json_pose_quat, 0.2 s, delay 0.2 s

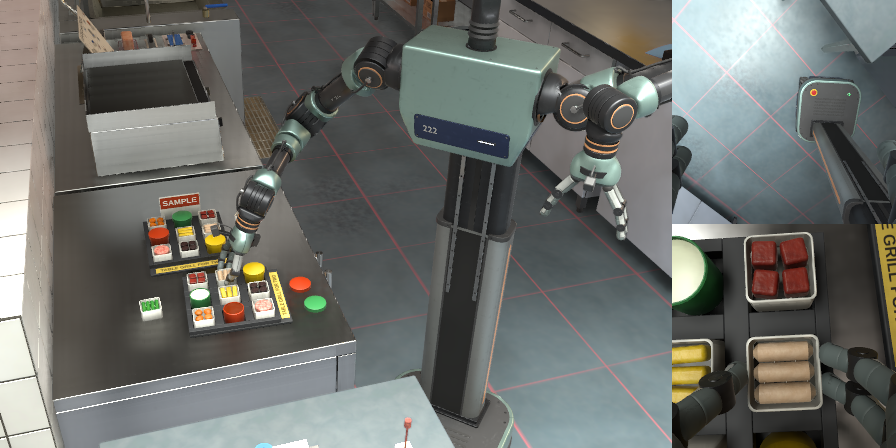R 373 -505 42, 26 -28 -92, -74 -67 0, 47, tips 0 -32 146, 12 32 147, -12 31 146. L 314 326 442, 0 0 -100, 0 -100 0, 126, tips 0 75 145, 12 -74 147, -12 -74 147. Base. Camera 1633 475 1226, -74 -39 -55, -47 88 2
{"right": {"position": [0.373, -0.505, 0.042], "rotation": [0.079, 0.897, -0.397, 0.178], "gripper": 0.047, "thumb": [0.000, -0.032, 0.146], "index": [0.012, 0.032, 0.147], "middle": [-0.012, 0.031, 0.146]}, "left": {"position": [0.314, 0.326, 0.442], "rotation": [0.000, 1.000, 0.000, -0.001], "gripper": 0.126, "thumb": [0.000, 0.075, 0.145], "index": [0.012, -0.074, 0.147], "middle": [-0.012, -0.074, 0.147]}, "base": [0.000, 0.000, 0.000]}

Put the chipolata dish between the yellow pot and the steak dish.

{"right": {"position": [0.372, -0.505, 0.042], "rotation": [0.078, 0.897, -0.398, 0.178], "gripper": 0.051, "thumb": [0.000, -0.035, 0.146], "index": [0.012, 0.034, 0.147], "middle": [-0.012, 0.034, 0.147]}}
